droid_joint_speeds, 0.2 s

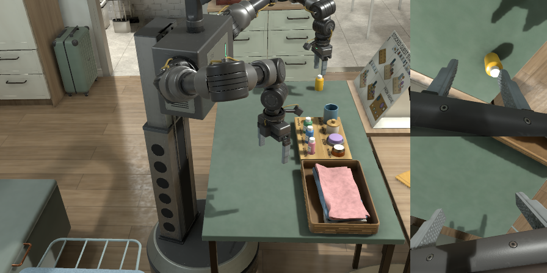R joints 123 39 -117 132 -69 15 127, 411 -259 193, 0 0 -100, 80 -60 0, 110. L joints 123 66 -132 107 -75 9 -18, 436 503 131, 0 0 -100, -57 82 0, 63. Torso joints 727. Base. Camera 696 -1444 1081, -34 76 -56, 93 37 -6

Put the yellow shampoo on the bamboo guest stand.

[0.01, 0.00, 0.01, 0.01, 0.00, 0.01, 0.01, 0.00, 0.00, 0.09, -0.09, -0.18, 0.03, -0.01, -0.73, 0.43, -0.004, 0.000, 0.000, 0.00]
